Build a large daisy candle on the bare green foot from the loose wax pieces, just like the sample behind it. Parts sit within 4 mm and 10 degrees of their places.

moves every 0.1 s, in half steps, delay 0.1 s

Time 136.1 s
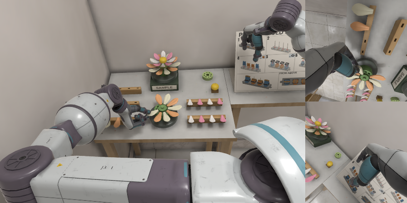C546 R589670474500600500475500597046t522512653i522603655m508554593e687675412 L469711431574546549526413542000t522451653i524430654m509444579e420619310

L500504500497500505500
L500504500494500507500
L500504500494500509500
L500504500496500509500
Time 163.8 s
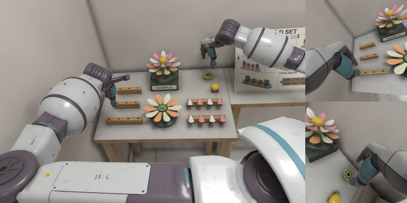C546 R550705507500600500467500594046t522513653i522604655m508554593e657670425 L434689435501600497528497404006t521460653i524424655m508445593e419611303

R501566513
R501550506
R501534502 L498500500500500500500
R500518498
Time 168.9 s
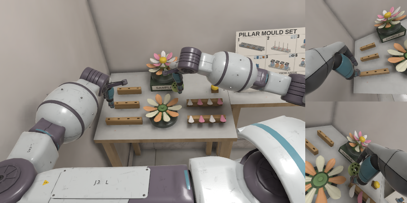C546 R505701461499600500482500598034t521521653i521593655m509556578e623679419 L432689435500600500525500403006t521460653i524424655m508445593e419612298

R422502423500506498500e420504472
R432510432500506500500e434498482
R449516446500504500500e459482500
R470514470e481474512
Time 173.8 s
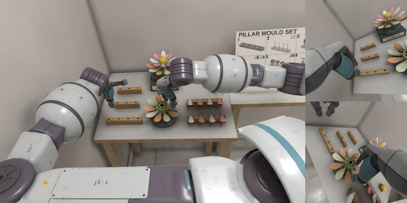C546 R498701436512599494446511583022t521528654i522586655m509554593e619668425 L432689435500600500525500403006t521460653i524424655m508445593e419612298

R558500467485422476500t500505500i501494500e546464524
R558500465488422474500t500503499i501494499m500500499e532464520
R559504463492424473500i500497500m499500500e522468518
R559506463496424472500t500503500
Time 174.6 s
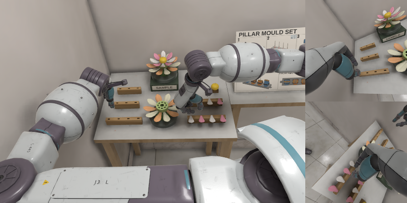C546 R525702423545586523413548489004t522539653i524574654m509554592e633655433 L432689435500600500525500403006t521460653i524424655m508445593e419612298

R563508460514424477500
R568508459515424479500e526464512
R569510461519422482500e534462514
R569512463520424484500e538466511
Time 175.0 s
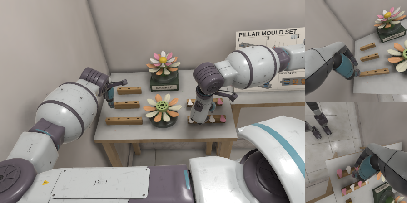C546 R539703416535575556440564452005t522539653i524576655m509554593e638648436 L432689435500600500525500403006t521460653i524424655m508445593e419612298

R563518470520434486500e540476506
R550524481516448492500
R531538493508468494500
R516546504503486497500
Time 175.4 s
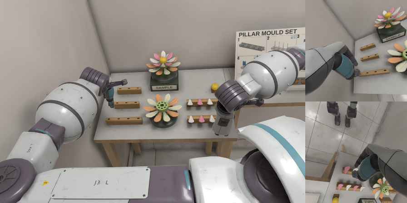C546 R551707411505562578475577441005t522539653i524576655m509554593e649643437 L432689434500600500525501403006t521460653i524424655m508445593e419612298

R504536509
R500524508
R501512504500500500500
hold
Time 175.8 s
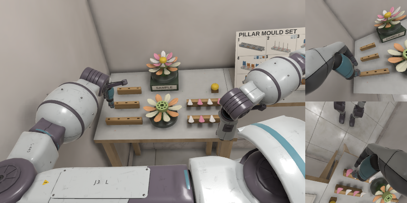C546 R552714412503561579478577441005t522539653i524576655m509554593e650646436 L432689435500600500525500403006t521460653i524424655m508445593e419612298

hold
hold
hold
R501504504
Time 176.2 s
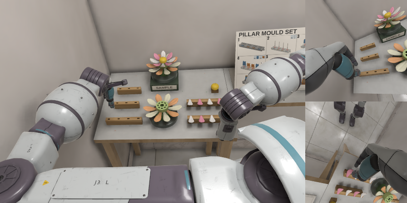C546 R552714412503561579478577441005t522539653i524576655m509554593e651646436 L432689435500600500525500403006t521460653i524424655m508445593e419612298

R504508509
R507514514
R508518516
R508518518500502500500
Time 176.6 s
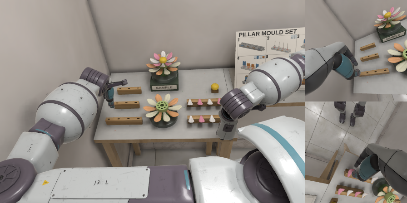C546 R553716415503561579478577441005t522539653i524576655m509554593e652646436 L432689435500600500525500403006t521460653i524424655m508445593e419612298

R504514517
R501510513
R500506508t500501500i500498500
R501504504t500504500i501495500
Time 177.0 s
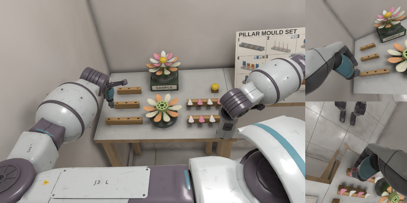C546 R554719418504561579477577441005t522539653i524576655m509554593e654647436 L432689435500600500525500403006t521460653i524424655m508445593e419612298

Rt500504500
Rt500504500i501495500
Rt499504500i500495500
Ri500495500
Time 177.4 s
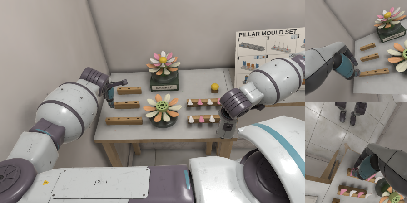C546 R554720418504561579477577441000t522544653i525571655m509554593e655647435 L432689435500600500525500403006t521460653i524424655m508445593e419612298

Rt500504500i501495500
Rt500502499i500497499
Rt501506498i501494497m500500497
Rt501510497i501490496m500499496
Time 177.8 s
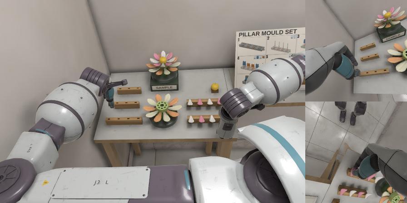C546 R554719418504561579477577441000t521545653i525567655m509554593e655647435 L432689435500600500525500403006t521460653i524424655m508445593e419612298

Rt502511496i502490496
R500498498i502490497m500500496
R500494498m500500496
R498484500t501510497m500500496
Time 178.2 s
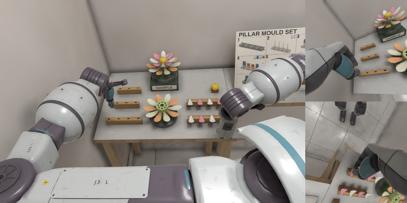C546 R554719418504561579477577441000t521546652i525566655m509554587e655647436 L432689435500600500525500403006t521460653i524424655m508445593e419612298

R496474499500498500500i501489496m500500496
R483464502498492500500
R467456508498486500500m500500496
R440450516498476500500
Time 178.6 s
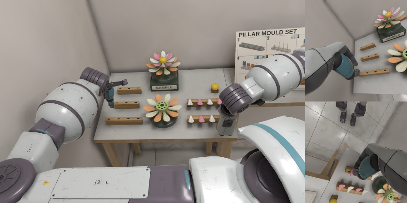C546 R552713418501562578480577439000t521546653i525566655m509554583e654644436 L432689435500600500525500403006t521460653i524424655m508445593e419612298

R420450517498466500500t502511497i502490496m500501497
R406448520498462500500
R402450521498460500500e442454510
R401456525498458501500m500501498e442458509
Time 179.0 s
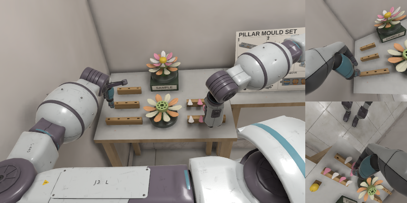C546 R533702422482563575496576435000t521547653i525566655m509555580e644636439 L432689435500600500525500403006t521460653i524424655m508445593e419612298

R399466527498456501500
R397486524496454499500
R397496526498456500500
R414508522500464500500
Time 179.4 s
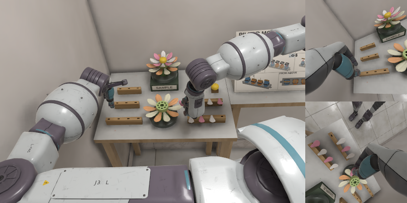C546 R510697427459565564518574436000t521547653i525566655m509556578e631629440 L432689435500600500525500403006t521460653i524424655m508445593e419612298

R437514515500472500500
R463514507500482502500
R484512504500492502500
R498508501
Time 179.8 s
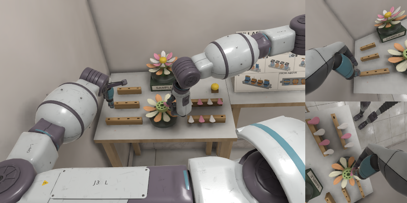C546 R498699429449566555529574439000t521547653i525566655m509556578e621630439 L432689435500600500525500403006t521460653i524424655m508445593e419612298

hold
hold
hold
hold
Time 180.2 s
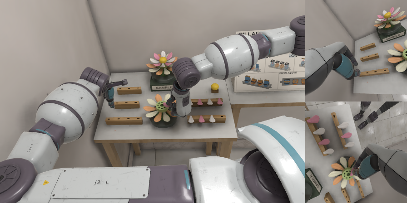C546 R497700430448566555529574439000t521547653i525566655m509556578e621631438 L432689435500600500525500403006t521460653i524424655m508445593e419612298

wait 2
R500506500
R500512500500502500500
R500516500500504498500
R502514500499504498500
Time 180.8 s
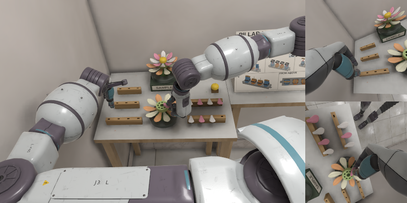C546 R498702430449566555529574439000t521547653i525566655m509556578e620632438 L432689435500600500525500403006t521460653i524424655m508445593e419612298

R502510500
R502508500500502500500
R500506500
hold
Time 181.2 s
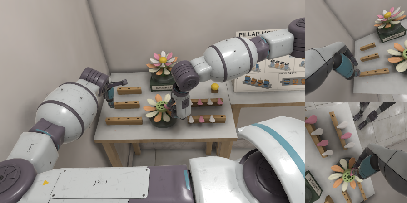C546 R498704430450566556528573438000t521547653i525566655m509556578e620633438 L432689435500600500525500403006t521460653i524424655m508445593e419612298

R498502501498500500500
R497502503497500497500
R500502502495500495500
R500502502493500494500
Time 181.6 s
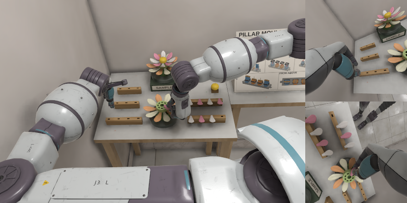C546 R497704430451568555529572437000t521547653i525566655m509556578e619633438 L432689435500600500525500403006t521460653i524424655m508445593e419612298

R500502502495500497500
hold
hold
hold
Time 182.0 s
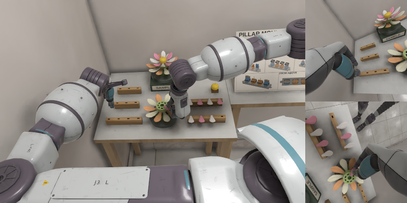C546 R498705430453570553531570435000t521547653i525566655m509556578e619633438 L432689435500600500525500403006t521460653i524424655m508445593e419612298

hold
R500500500499500498500
R500502500497500497500
R500504500495500497500
R500504500495500497500
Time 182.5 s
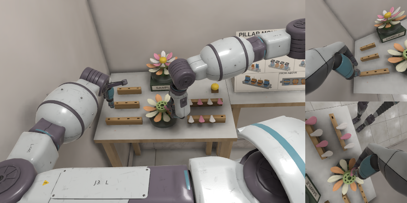C546 R498705430454572552532568434000t521547653i525566655m509556578e618633437 L432689435500600500525500403006t521460653i524424655m508445593e419612298

R500502500495500495500
R498502500
R495502497498508500500
R491502494500520500500e483498496
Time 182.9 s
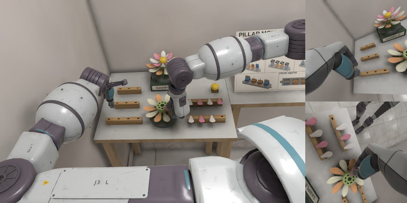C546 R497706430456575550533565432000t521547653i525566655m509556578e617633437 L432689435500600500525500403006t521460653i524424655m508445593e419612298

R482502489502534500500e469498492
R473500485504548501500e455502489
R465504481504556501500e446508485
R464502487506558501500e441506481
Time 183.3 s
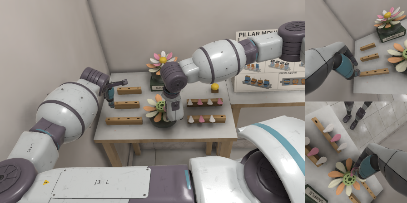C546 R494706428472573562512567426000t521547653i525567655m509556578e611634436 L432690434500600500525500403006t521460653i524424655m508445593e419612298

R463500493506558501500e442516476
R467502494504554501500e447540471
R476502496504540501500t503510497i501490497e463538476
R486502499504526501500t502508498i501492498
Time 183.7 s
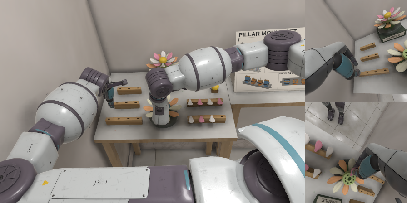C546 R488706426499571570482569430000t522547653i525567655m509556578e598638430 L432689434500600500525500403006t521460653i524424655m508445593e419612298

R491498502t501503499i501497499
R498500501t500499500i501500500
R500500500500500500500i500501500
Rt500499500
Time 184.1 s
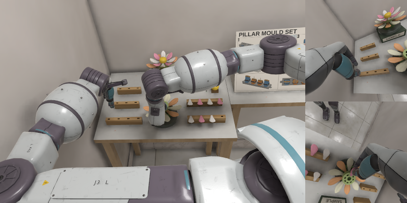C546 R486706426505570571476570433000t522545653i526568655m509556578e594640428 L432689435500600500525500403006t521460653i524424655m508445593e419612298

R500500500i499501500
Rt500497500i499503499
Rt500494500i499509499m500499504
Rt500494500i499508500m500499509
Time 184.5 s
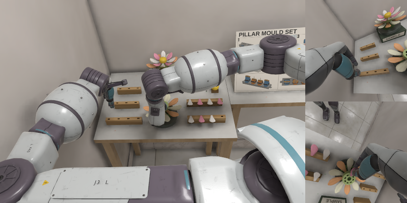C546 R486706426505570571476570433000t521542653i524571654m509555579e594640428 L432689435500600500525500403006t521460653i524424655m508445593e419612298

Rt500497500m500499506
Rm500497506
R499496494t500501500m500498505
R501488488
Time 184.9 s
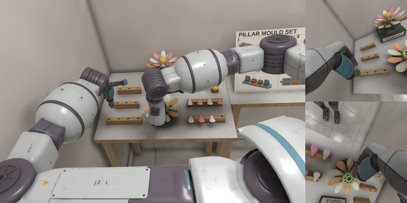C546 R486706426505570571476570433005t521539653i524577655m509553587e594640428 L432689435500600500525500403006t521460653i524424655m508445593e419612298

R503480478
R511474472m500501502
R537478468502500500500
R565488471504500501500m500501502
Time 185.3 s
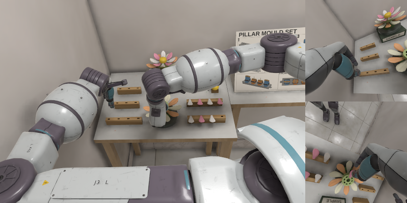C546 R488701421505570571476570433005t521540653i524577655m509553591e595639429 L432689435500600500525500403006t521460653i524424655m508445593e419612298

R591500475506498499500m500501502
R609506477507498498500m500501501
R617510477507500498500e591500524
R617512477504500499500e592500520
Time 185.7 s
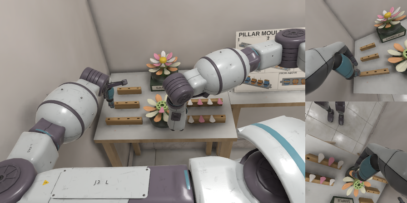C546 R509701416503566575477573436005t521540653i524577655m509554593e609639434 L432689435500600500525500403006t521460653i524424655m508445593e419612298

R615512477505498497500
R613516476505498497500
R599522483505500497500
R580530491505500497500
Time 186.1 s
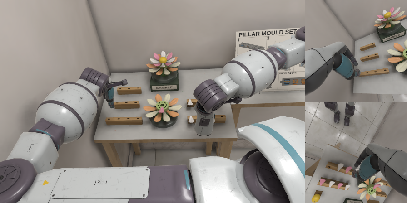C546 R533704411502563578478576439005t521540653i524577655m509554593e629640438 L432689435500600500525501403006t521460653i524424655m508445593e419612298

R551540500
R525546508
R506538510
R501526506
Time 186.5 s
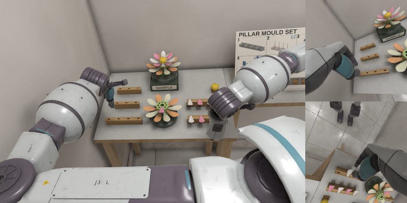C546 R542712412503562579478577440005t521540653i524577655m509554593e640644437 L432689435500600500525500403006t521460653i524424655m508445593e419612298

R500512502
hold
hold
hold
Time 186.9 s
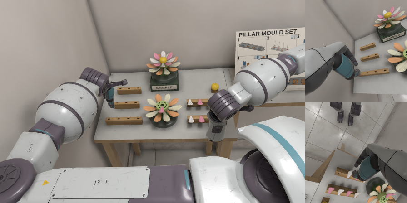C546 R542714412503562579479577440005t521540653i524577655m509554593e640645437 L432689435500600500525500403006t521460653i524424655m508445593e419612298

hold
R499504506
R499508512
R500512518500502500500
R501514523
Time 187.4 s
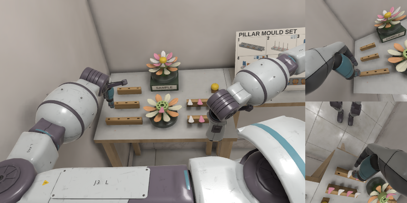C546 R542715413503562579479577440005t521540653i524577655m509554593e640645437 L432689435500600500525500403006t521460653i524424655m508445593e419612298

R501514521
R500514518
R501510513
R501506506t500501500i500498500
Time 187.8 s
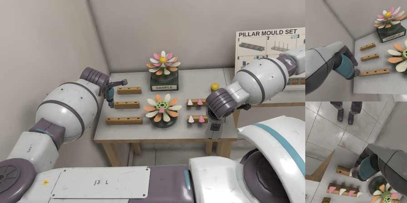C546 R542718418504562579478577440005t521540653i524577655m509554593e642646437 L432689435500600500525500403006t521460653i524424655m508445593e419612298

R501502504t500504500i500495500
hold
R500500500t500504500i501494500
Rt500504500i501494500
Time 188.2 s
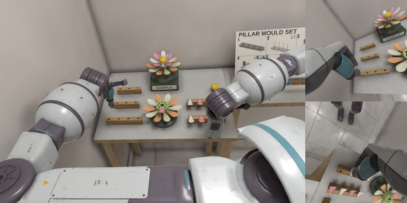C546 R542719419504562579478577440000t521543653i524572655m509554593e643646436 L432689435500600500525500403006t521460653i524424655m508445593e419612298

Rt500504500i501495500
Rt500504500i501495500
Rt500501500i500497499
Rt501505498i501493497m500500498
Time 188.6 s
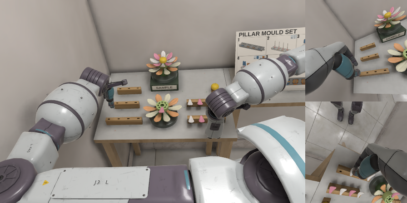C546 R542719419504562579478577440000t521546653i525568656m509554593e642646436 L432689435500600500525500403006t521460653i524424655m508445593e419612298

Rt501509496i502489495m500499496
Rt502513495i502491496
R500498500t501516495m500500496
R500494500t501514497i501487496m500500496
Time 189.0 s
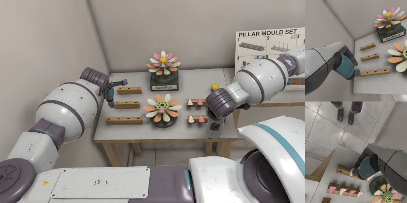C546 R542719419504562579478577440000t521546653i525566655m509553589e642646436 L432689435500600500525500403006t521460653i524424655m508445593e419612298

R500484500m500500496
R498474500502498500500t502511497i502485495m500500496
R485460502500492500500e492470508
R467448508498484501500m500500496e483460510
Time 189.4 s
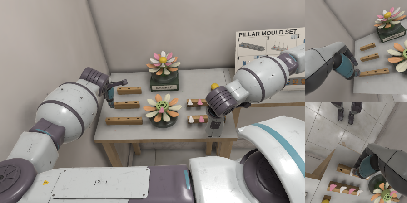C546 R542715419502561579479578441000t521547653i525566655m509553584e642643437 L432689435500600500525500403006t521460653i524424655m508445593e419612298

R445440515498470501500
R427440519498460500500
R412444524498454500500t502513496m500501498
R405456528496450499500
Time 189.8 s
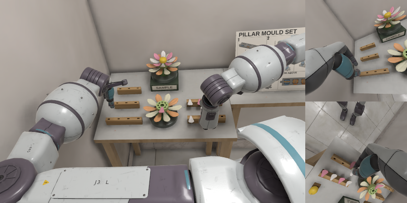C546 R531704422487562577491577436000t521547653i525566655m509553581e637635439 L432689435500600500525500403006t521460653i524424655m508445593e419612298

R400476529496446499500
R400492531498444500500m500502499
R415506527498452500500
R435514521498464500500
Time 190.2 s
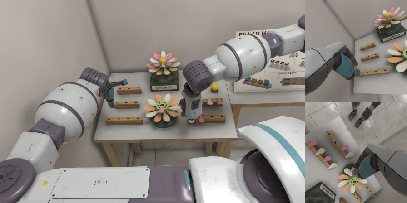C546 R508698427460565565517575436000t521547653i525566655m509555579e626629439 L432689434500600500525500403006t521460653i524424655m508445593e419612298

R462516511500478500500
R484514504502490500500
hold
hold
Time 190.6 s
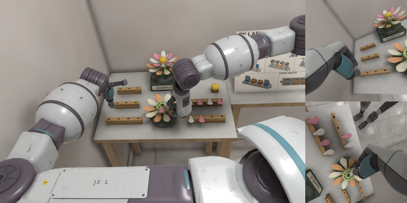C546 R498701430449566556529574439000t521547653i525566655m509556579e621630438 L432689435500600500525500403006t521460653i524424655m508445593e419612298

R500500500500500502500
hold
hold
hold
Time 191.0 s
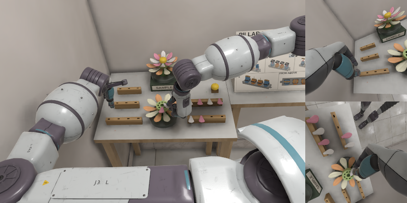C546 R498701430448565555529574440000t521547653i525566655m509556579e621631438 L432689435500600500525500403006t521460653i524424655m508445593e419612298

hold
R502506500
R502510500
R502512500500498502500
R502510500
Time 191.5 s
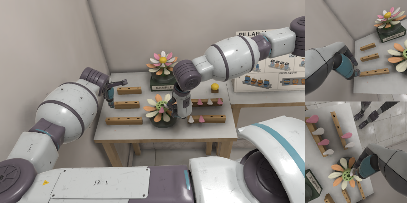C546 R498702430448565556529574440000t521547653i525566655m509556579e621631438 L432689435500600500525500403006t521460653i524424655m508445593e419612298

R502508500t503513496i502487496
R500504500
R498504500
hold
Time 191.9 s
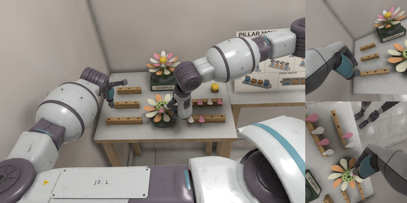C546 R498704430447565555529574440000t521547653i525566656m509556579e622633438 L432689435500600500525500403006t521460653i524424655m508445593e419612298

R500502502
R500502502497500497500
R498502501493500494500
R498502501493500494500
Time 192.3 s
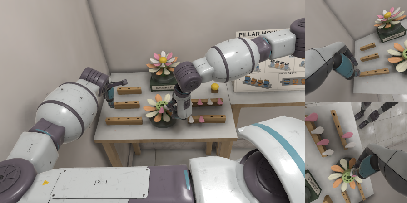C546 R498705430448566554529574439000t521547653i525566655m509556579e622633438 L432689435500600500525500403006t521460653i524424655m508445593e419612298

hold
R500500500499500498500
R500500500
hold
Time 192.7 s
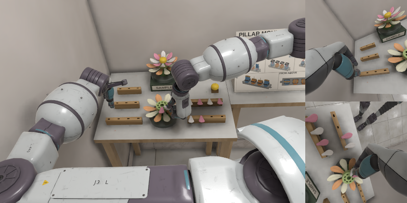C546 R498705430450569552531571437000t521547653i525566655m509556579e620633438 L432689435500600500525500403006t521460653i524424655m508445593e419612298

hold
hold
R500500500498500500500
R500502500497500497500
R500504500497500495500
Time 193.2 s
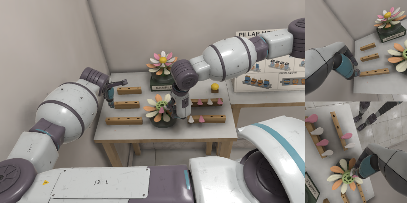C546 R498705430450569552532570436000t521547653i525566655m509556579e620633438 L432689435500600500525500403006t521460653i524424655m508445593e419612298

R500504500495500495500e492494500
hold
R498502501497502497500
R496502499499506498500
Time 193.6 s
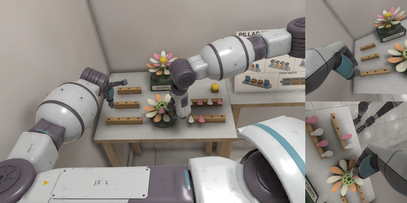C546 R498706430452573550534567434000t521547653i525566655m509556579e618632438 L432689435500600500525500403006t521460653i524424655m508445593e419612298

R493502496500514500500
R486502490500526502500
R479502487501536502500
R473504485504544501500
